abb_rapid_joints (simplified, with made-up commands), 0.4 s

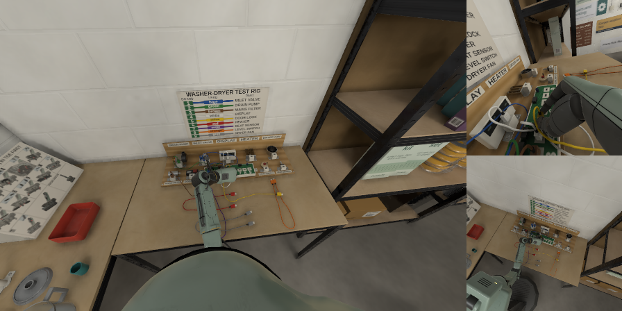R joints 0 15 90 -50 -78 126, 691 -178 883, 70 -24 -67, -34 -94 -2, 1, tips 19 43 148, 21 72 150, 8 55 76, -13 52 68. Torso joints 645. Base. Head -17 46. Camera 106 -23 1627, 67 -20 -72, -29 -96 0
MoveAbsJ [0.3,14.9,89.7,-50.4,-78.0,125.8], v10, fine, tool0;
g_MoveTo 0.7;
Set_thumb [19.5,43.2,147.8];
Set_index [21.2,71.5,149.9];
Set_middle [8.3,54.6,75.9];
Set_ring [-13.4,52.1,67.6];
Set_torso [645.5];
Set_base [0.0,0.0,0.0];
Set_head [-17.0,45.8];

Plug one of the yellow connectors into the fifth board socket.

MoveAbsJ [1.5,13.4,89.5,-48.4,-73.4,123.3], v30, fine, tool0;
g_MoveTo 0.0;
Set_thumb [21.4,64.6,139.9];
Set_index [26.3,47.5,140.7];
Set_middle [8.3,54.5,76.0];
Set_ring [-13.4,52.1,67.7];
